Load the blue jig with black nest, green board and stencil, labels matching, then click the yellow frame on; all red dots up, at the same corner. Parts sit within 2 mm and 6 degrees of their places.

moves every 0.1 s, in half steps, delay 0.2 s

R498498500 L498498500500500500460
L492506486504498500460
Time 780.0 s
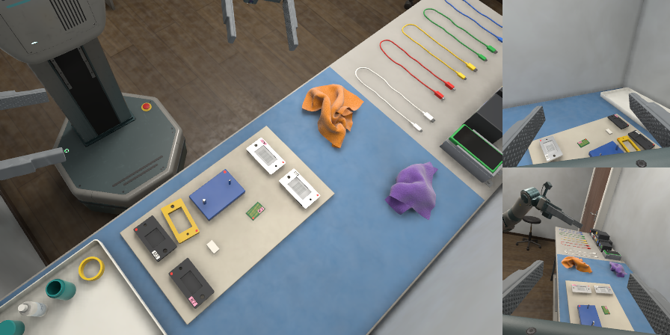C565 R429630327588521543546488412128e341695301 L517639384513518402405473483128e518681514

L486518462510496502460
L480528440514494502482
R496500500 L479534426516492504500e545502386
L475536422518492504500e541530354
L471542412520492504500e535534328
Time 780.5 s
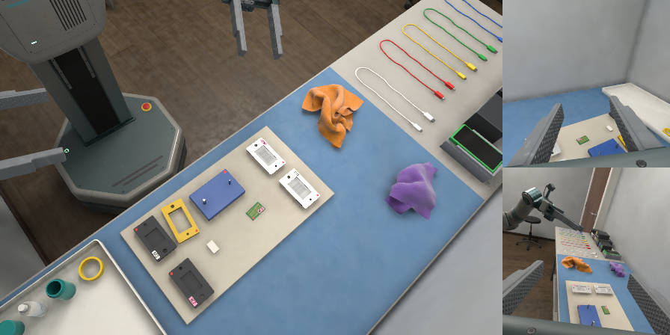C565 R429630327588521543546488412128e341695301 L515642378515524404406473479070e522678509

L467546402524492504500e531514324
L465552394526490504500e523500320
L463552390528490504500e511496320
L463556390528490504500e497498322
L463556390526490504500e483500330
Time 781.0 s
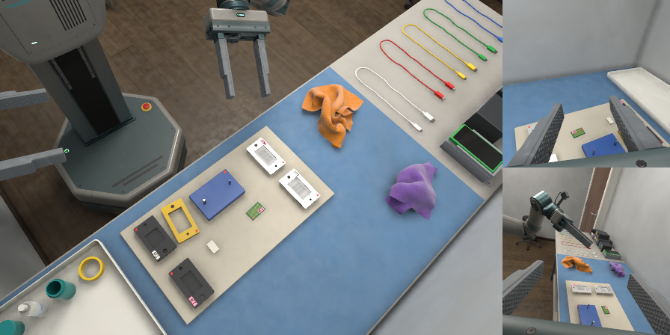C565 R429630327588521543546488412128e341695301 L509652357520539410409474468070e529682476

L465558390526488504500e473500340
L465558392526488504500
L465558392526488504500
L463558394526490504500e459486372
L463558394526490506500e463468384
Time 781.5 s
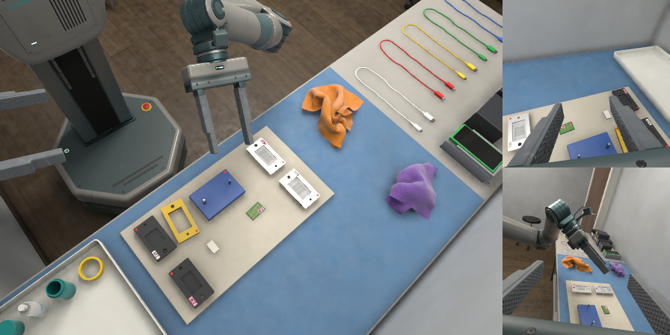C565 R429630326588521543546488412128e341695301 L502665333525557422412479457070e525681440

L465560394526490506500e469450396
L467560396526488506500e465446400
L467562396526490504500e461442402
L467564398524490504500e447456400
L469566398524490506500
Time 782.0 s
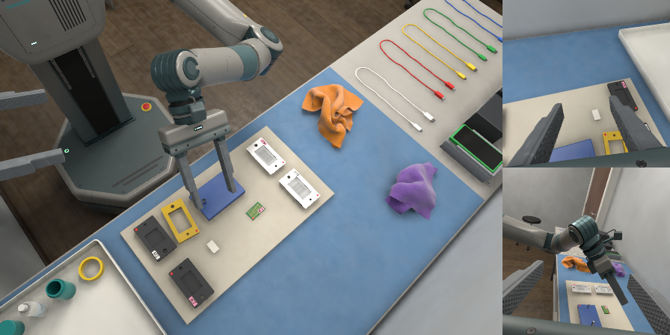C565 R429630326588521543546488412128e341695301 L494678310529572437417486446070e517674415

L469568400524490506500
L467570400524490506500
L469572404522490506500
L469578406522490504500
L475578422518492504500
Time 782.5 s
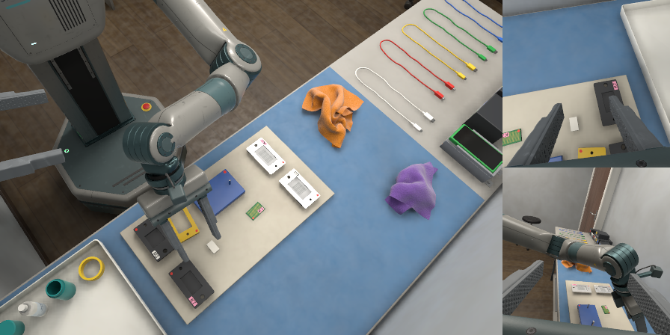C565 R429630326588521543546488412128e341695301 L487693288530584455422495438070e502666393

L480576442512494504500
L488558466506496502500
hold
hold
hold
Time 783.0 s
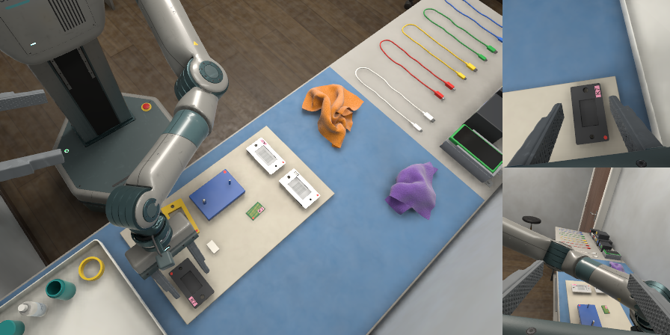C565 R429630326588521543546488412128e341695301 L482708274531589467425501433070e483664378

hold
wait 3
L502496504
hold
hold
L500496504
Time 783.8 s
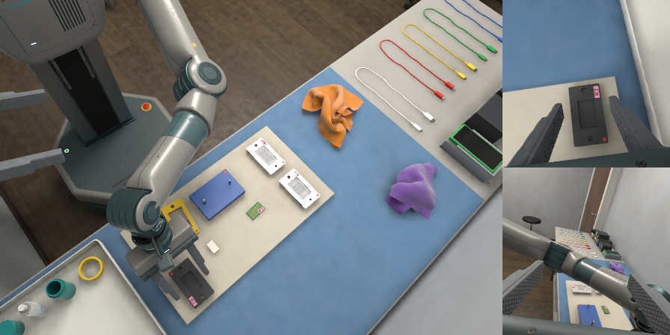C565 R429630326588521543546488412128e341695301 L482709273531589466425501433070e483664377

hold
hold
L500516504
L500536504
L500548504
L500544504
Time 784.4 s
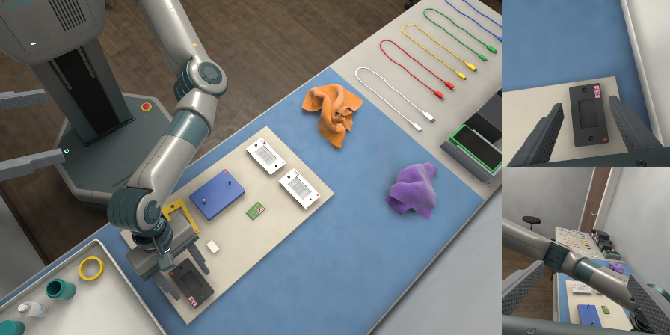C565 R429630326588521543546488412128e341695301 L482710274531589466425500433070e483665378

L500534504
L500522504
hold
hold
hold
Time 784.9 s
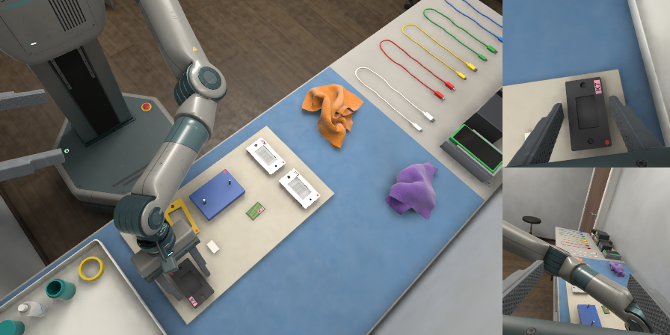C565 R429630326588521543546488412128e341695301 L482718274531589466425501433070e482669379

hold
L500498502500500502484
hold
hold
hold
L500490508500506500500
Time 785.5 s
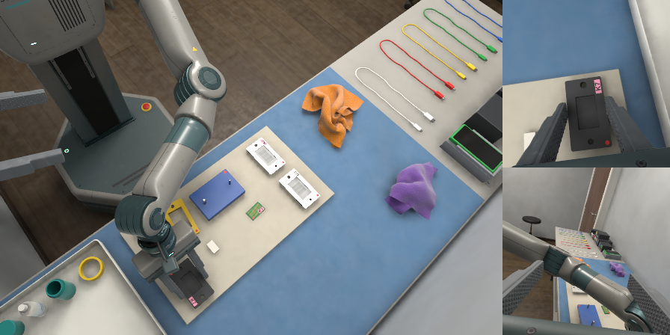C565 R429630326588521543546488412128e341695301 L482718274530589466425500433058e482670379

L502474518500514500500
L506462532498524500500
L510460546498536500500
L512468554500542500500
L512476558502546500500
L510480560502548500500
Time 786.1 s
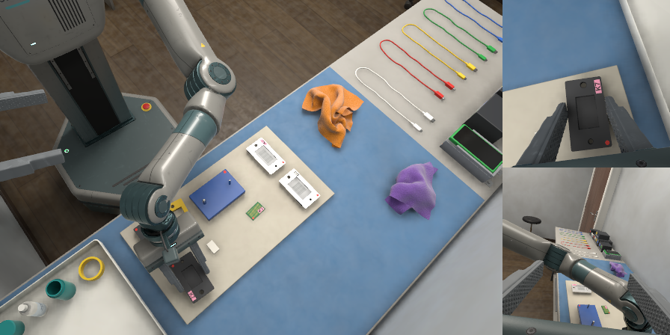C565 R429630326588521543546488412128e341695301 L483714278526589462418500443058e490670383

L510482560500548502500
L510482560500548502500
L510484560500546502500
L510486560500546500500
L510488560500546500500e542508556
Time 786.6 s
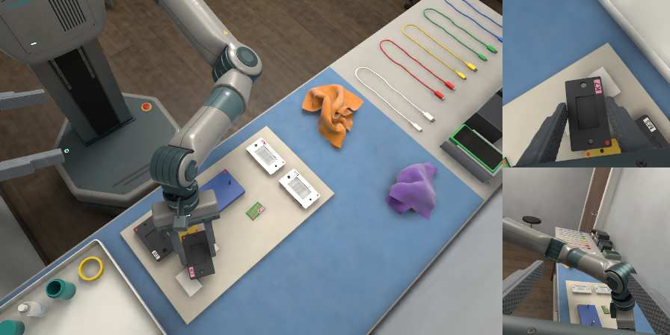C565 R429630326588521543546488412128e341695301 L485710290512589456403500474058e505671397

L510488560500548500500
L510490562502548500500
L510490562502548500500
L508490562500548502500
L510492562500546502500
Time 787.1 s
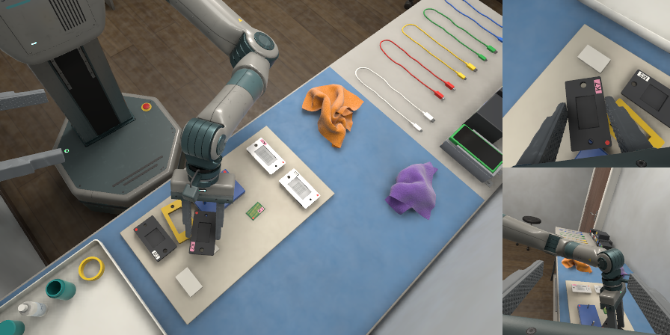C565 R429630326588521543546488412128e341695301 L488707302496589455400500509058e515672410

L510494562500546502500
L510494564500546500500
L510496564500548500500
L510498564500548500500
L510500564500548500500
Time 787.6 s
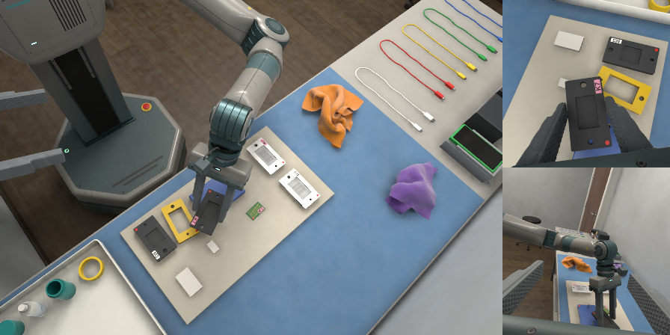C565 R429630326588521543546488412128e341695301 L490706315481589459409500542058e522672422

L510506560502544500500
L508512554502538500500
L506514540502528500500
L502508522500516500500
hold
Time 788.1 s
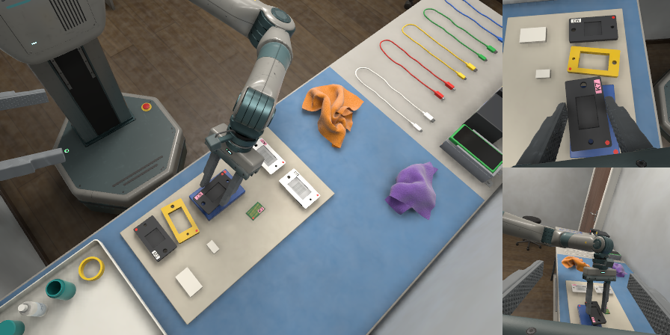C565 R429630327588521543546488412128e341695301 L492707328468589468428500570058e525672430

L500498504
hold
hold
L498502502
L498506502
L498510502
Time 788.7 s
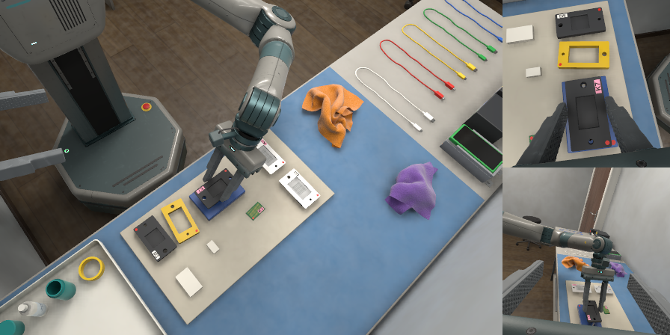C565 R429630326588521543546488412128e341695301 L493708330466589470434500575058e526672432

L498512500
L500516502
L500520502
L500526502
L500526502
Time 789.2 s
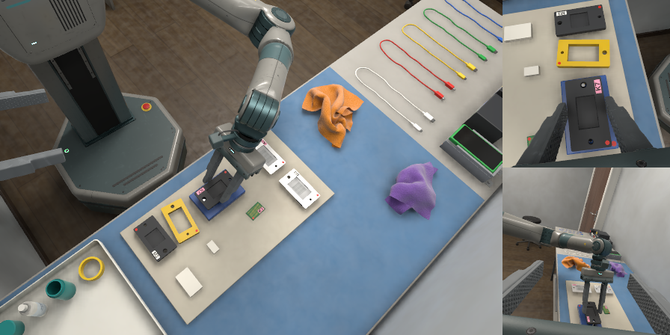C565 R429630326588521543546488412128e341695301 L492711330466589470433500575058e526673432

L500520502
L500512502
L500506504
hold
hold
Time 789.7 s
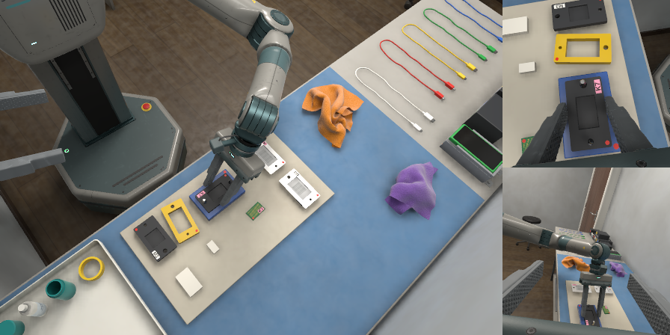C565 R429630326588521543546488412128e341695301 L493716330466589470434500575058e525676433

L498502504500500500511
hold
L498500502
hold
L504488500
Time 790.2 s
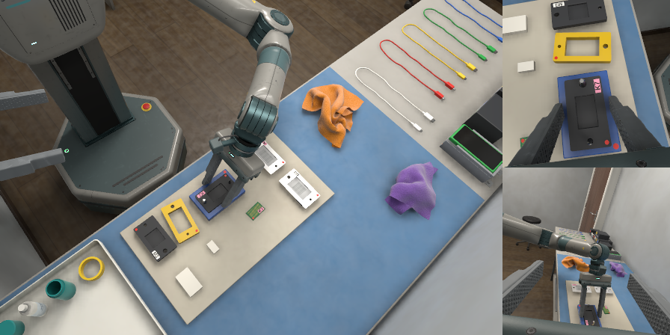C565 R429630326588521543546488412128e341695301 L493716330466589470433500575069e525676433

L512470496
L534454486500498500500
L562452474502494498500
L586460465502492498500
L598472461502492498500
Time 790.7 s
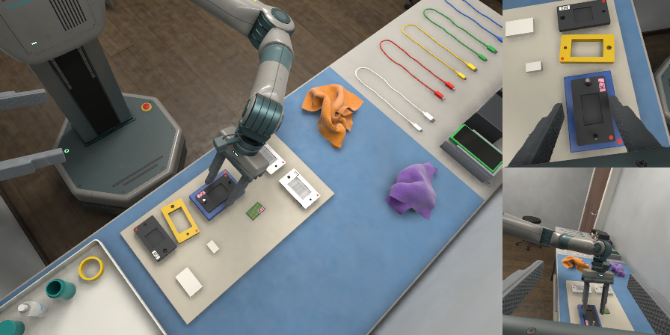C565 R429630327588521543546488412128e341695301 L496712329466589470433500574069e525674432

L594486463500492498471
L582500469500492498500
L558508478
L532506488
hold
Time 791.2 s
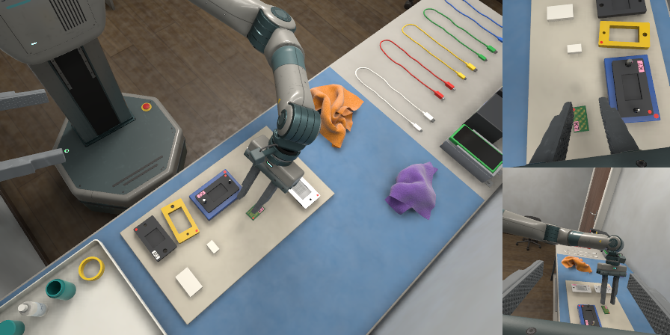C565 R429630326588521543546488412128e341695301 L515708321468590469429499570040e525667425

hold
hold
hold
hold
hold
hold
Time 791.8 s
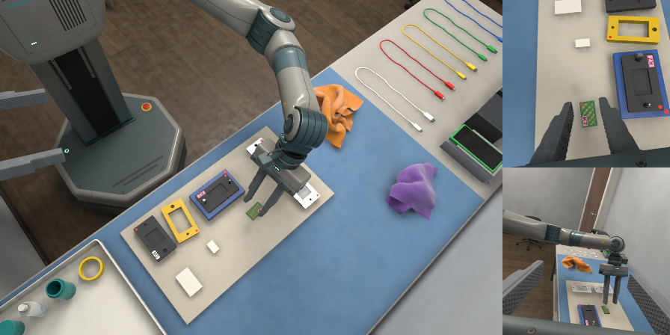C565 R429630326588521543546488412128e341695301 L517709319469590469428500570040e524666423

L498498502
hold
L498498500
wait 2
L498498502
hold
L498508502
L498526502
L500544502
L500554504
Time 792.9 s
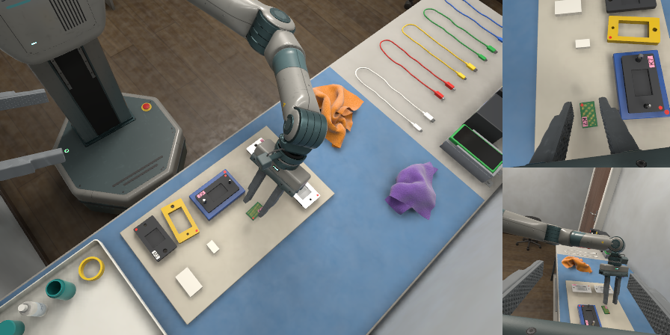C565 R429630327588521543546488412128e341695301 L517709319469590469429500570040e524666423

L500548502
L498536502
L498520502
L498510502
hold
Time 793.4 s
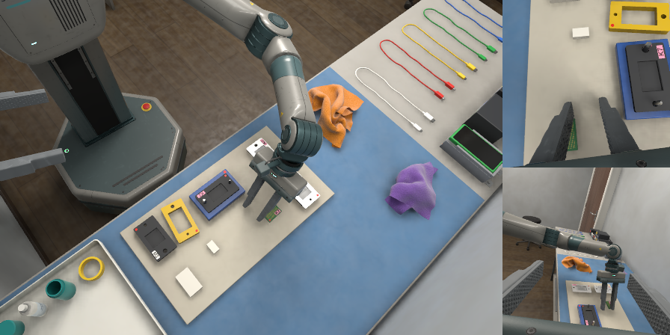C565 R429630326588521543546488412128e341695301 L517719319469590469429500570040e523671423

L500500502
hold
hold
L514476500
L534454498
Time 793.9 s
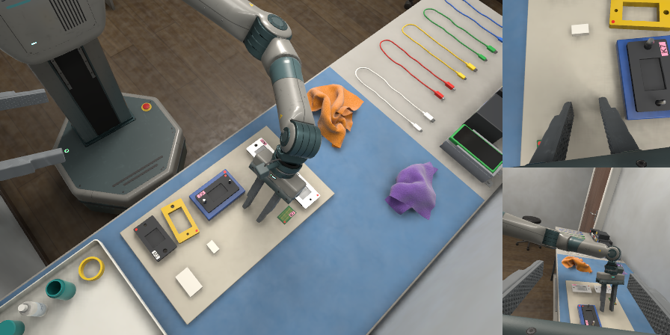C565 R429630326588521543546488412128e341695301 L517721319469590469429500570040e523671424

L566438494498500502500
L588438495
L594454495498502502500
L584470497
L554486498
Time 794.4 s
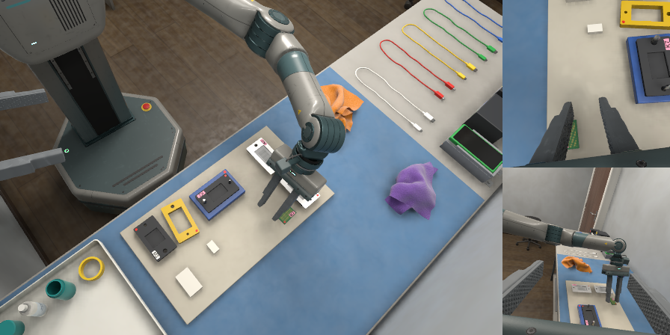C565 R429630327588521543546488412128e341695301 L529711318468589468429499570040e523665420

hold
hold
hold
hold
L498516502
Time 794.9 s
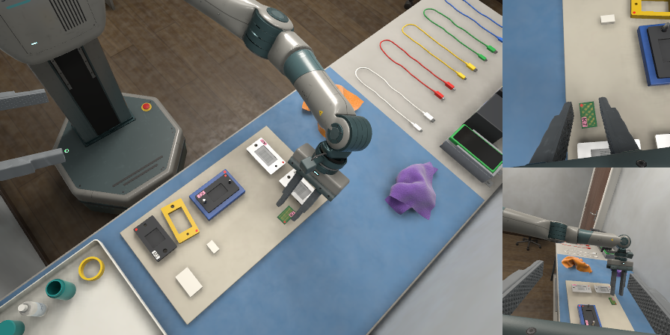C565 R429630327588521543546488412128e341695301 L538709317468589468429499571040e521659415

L498536500
L498552500
L500554502
L500542502
L500528504
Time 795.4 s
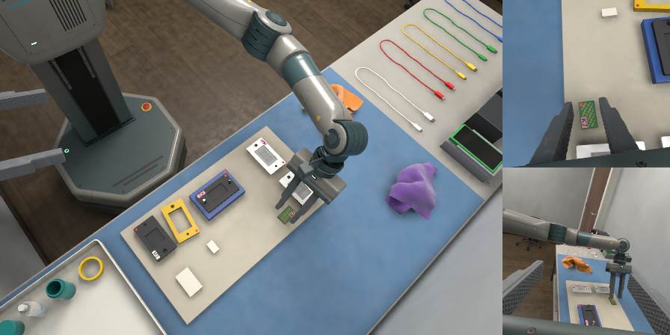C565 R429630326588521543546488412128e341695301 L538715317468589468429500571040e521661414

L498514502
hold
L498502502
hold
hold
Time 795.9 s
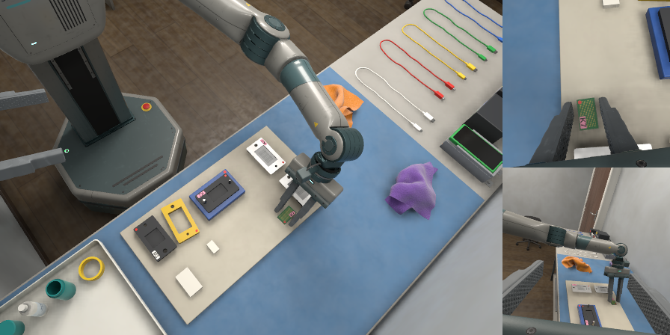C565 R429630327588521543546488412128e341695301 L538720317468589468429500571040e520664414

hold
L498498502500500500485
hold
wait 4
L494486504498490500500
L490474504498480500500
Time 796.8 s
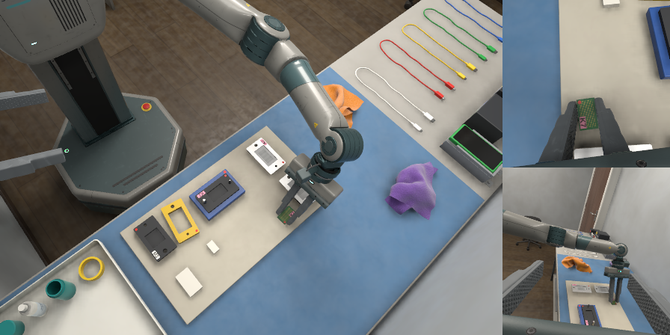C565 R429630326588521543546488412128e341695301 L538721317468589468429500571027e520664414

L484470506500466500500
L480472504500458500500
L478478504500454500500
L478484504500452500500e512522542
L476486504500452502500
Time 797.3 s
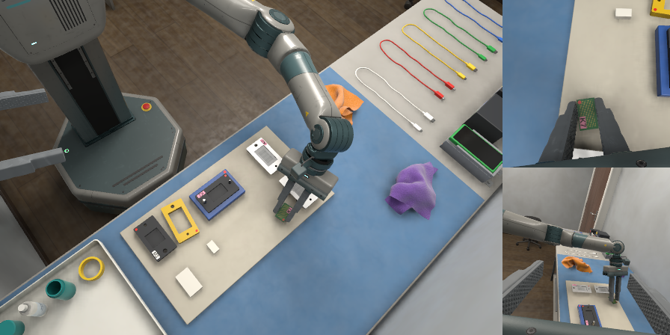C565 R429630327588521543546488412128e341695301 L536716317475589462417500555027e523666422

L478486504498452502500
L478486506498452502500
L478486506500452500500
L478488506500452500500
L478490506500452500500
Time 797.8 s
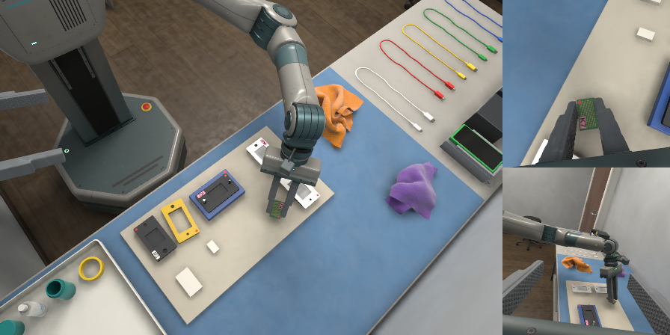C565 R429630327588521543546488412128e341695301 L531714318490589456403500523027e526669431

L478490508500452502500
L478490508500450502500
L480490508500450500500
L478490508500450500500
L478490508500452500500
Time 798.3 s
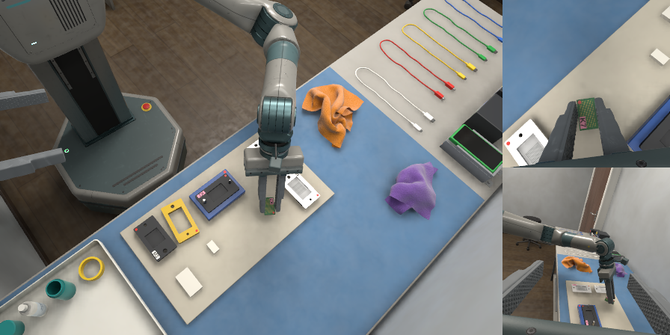C565 R429630327588521543546488412128e341695301 L527712319506589455401500487027e527671433

L478490510500452500500
L480492510500452500500
L478492510500452500500
L478492510500452500500
L478492512502450500500
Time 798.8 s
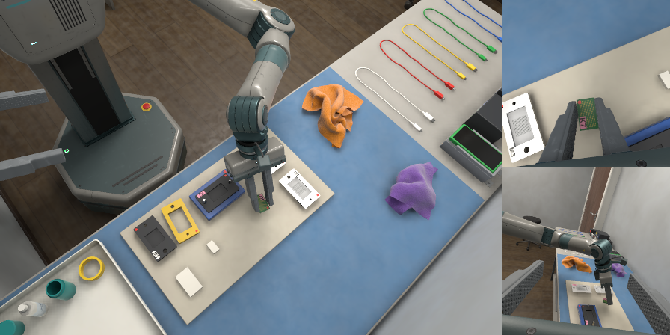C565 R429630327588521543546488412128e341695301 L523710321521589460412500453027e525672429

L478492510500450500500
L478492512500450500500
L476492512500452500500e480490454
L476492514502452500500e488466456
L476492512502452498500e492452458
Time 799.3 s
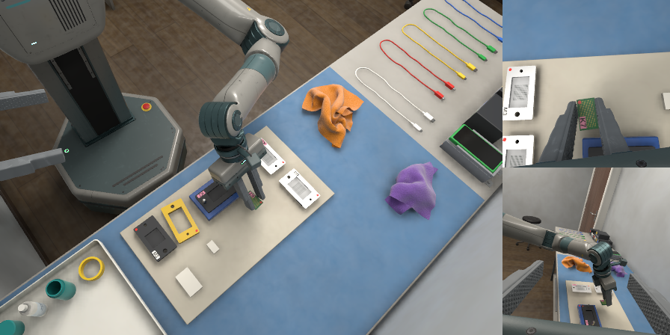C565 R429630326588521543546488412128e341695301 L518709323534589470435499424027e521673421

L476492512500450498500e492442456
L476494514500450500500e490440456
L476494514500450500500e488442458
L474494516500452500500e486442458
L474494514500452500500e482440456
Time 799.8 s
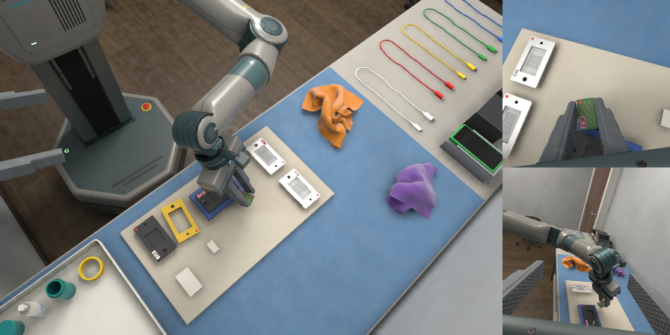C565 R429630326588521543546488412128e341695301 L513708325543589485466500406027e519664413

L474494514500452500500e480442458
L474494514500450500500e478444460
L474496516500450502500e476446460
L472496514500452502500e474444460
Re502500500 L472494514500452500500e472442462
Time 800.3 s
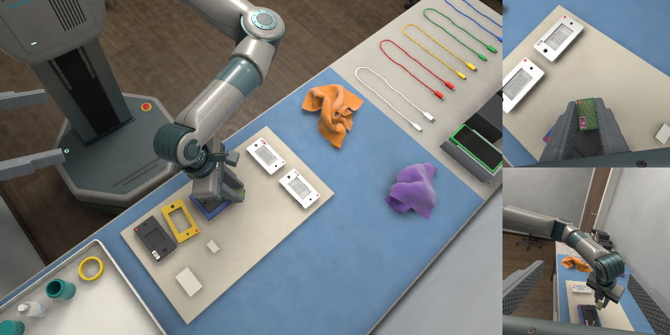C565 R429630326588521543546488412128e341695301 L507707328546589501501500400027e516651404

Re502500500 L472496514500452500500e470444462
L472496514500450500500e468446464
L470498514500450500500e468450468
L470498514500452500500e464452464
L470500514500452500500e466454470
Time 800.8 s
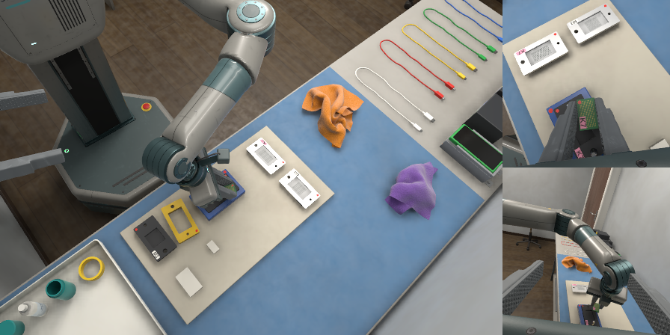C565 R429630326588521543546488412128e341695301 L502707330542589517537500407027e510639396

L474504512500456500500e468460474
L478506510498464500500e474472478
L486506508500476502500e482484486
L492502506e490494492
Le496504496
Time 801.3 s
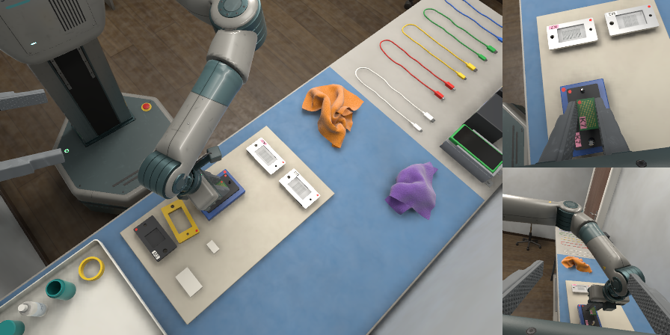C565 R429630326588521543546488412128e341695301 L496708332535589529564500423027e503629390

L500500504500500500500
hold
hold
L500508502
L500518502498500500500
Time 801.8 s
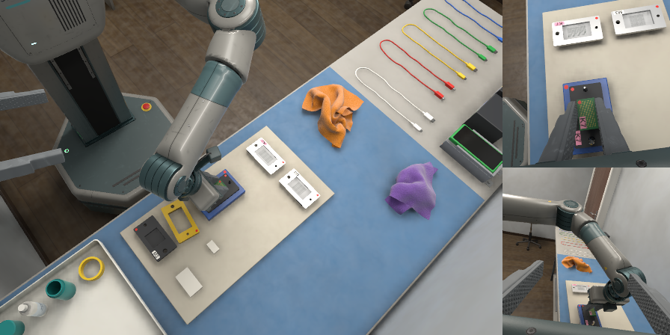C565 R429630326588521543546488412128e341695301 L495709333534589531567500425027e502629390

L502526504
L502526504
L502520504
L500512502
L500508502
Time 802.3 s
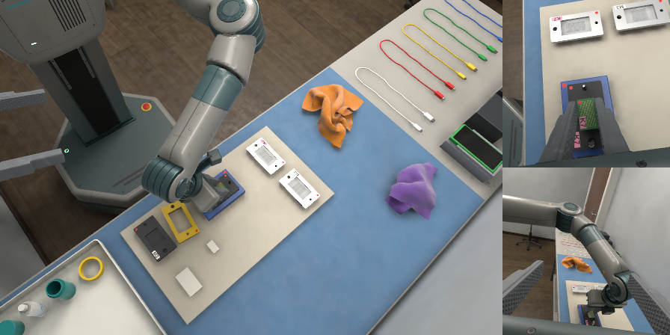C565 R429630326588521543546488412128e341695301 L496713333534589530567500425027e503631390

L500506502
hold
hold
L500500502500500500507
hold
hold
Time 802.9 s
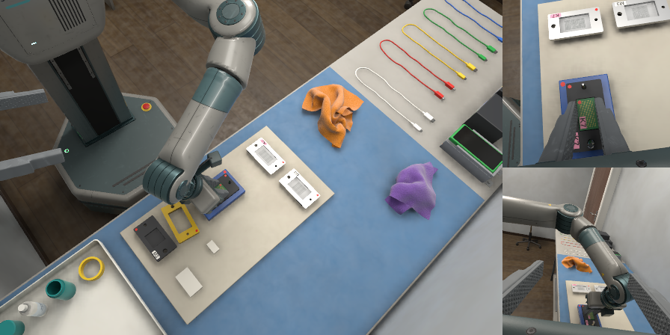C565 R429630326588521543546488412128e341695301 L496715333534589530567500425027e503632389

hold
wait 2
L504490506500510500500
L508480508500520500540
L514476512500532500540
L518478512498540502540
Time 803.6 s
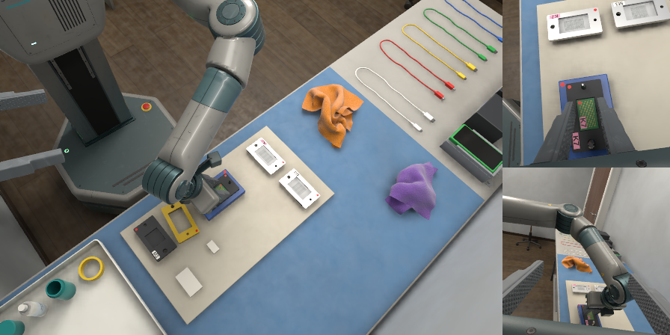C565 R429630326588521543546488412128e341695301 L496714333535589530565500424034e503632389

L522482514498546502540
L522486514500548502540
L520488514500548500512
L518490512500548500500
L518492514500546500500
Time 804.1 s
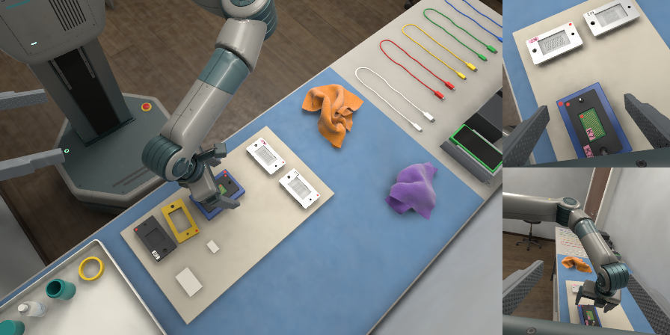C565 R429630326588521543546488412128e341695301 L500710335541589517538500408116e508627396

L520492514500546500500
L520492514500546500500
L520492512500548500500e530486546
L518494512500548502500e530486548
L516494514500548502500
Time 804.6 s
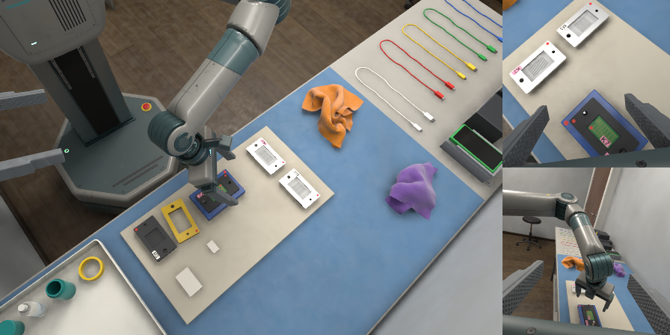C565 R429630326588521543546488412128e341695301 L504709337545589502504500400116e515624405

L516494514500546502500
L516494514500546500500
L516494512500546500500
L514494512500548500500
L514496514500548500500
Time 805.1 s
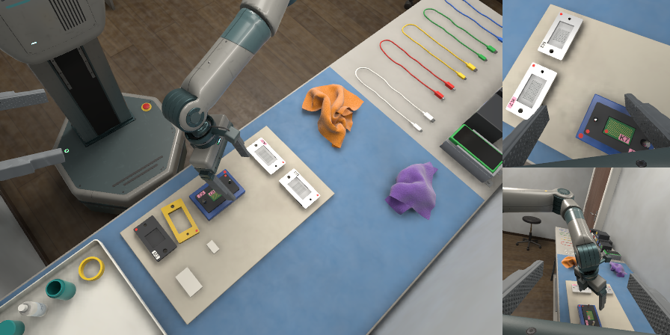C565 R429630326588521543546488412128e341695301 L508708339542590486469500405116e522621416

L514496514500546502500
L514496514500546502500e524498560
L514494514500546502500
L514496514500548500500
L514496514500548500500
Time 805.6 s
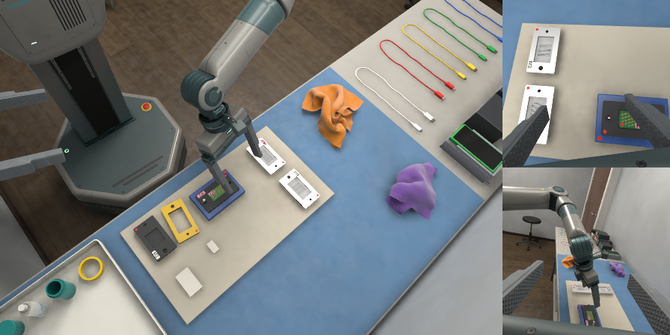C565 R429630327588521543546488412128e341695301 L511707342534590473438500421116e528621429

L512496514500548500500
L512496516500546500500
L512496516500546500500e514504556
L512496516500546500500e512500556
L512496516500548500500
